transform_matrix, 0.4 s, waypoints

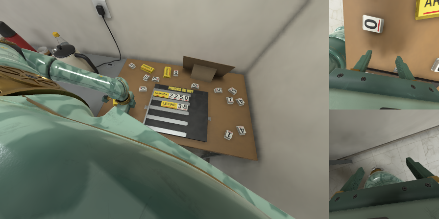R 55 -313 562, -3 -39 -92, -96 -23 13, 110. L 234 345 850, -1 -1 -100, 93 36 -1, 63. Base. Head 32 63. Camera 100 34 1415, 39 24 -89, 53 -85 0
right matrix: 0.268 -0.963 -0.033 0.055 -0.890 -0.234 -0.392 -0.313 0.370 0.135 -0.919 0.562; gripper: 0.110
left matrix: -0.362 0.932 -0.008 0.234 0.932 0.362 -0.006 0.345 -0.002 -0.010 -1.000 0.850; gripper: 0.063
base: 0.000 0.000 0.000
head: 0.557 1.099

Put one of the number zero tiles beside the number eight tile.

left matrix: 0.485 0.874 0.001 0.353 0.874 -0.485 -0.005 0.384 -0.004 0.003 -1.000 0.849
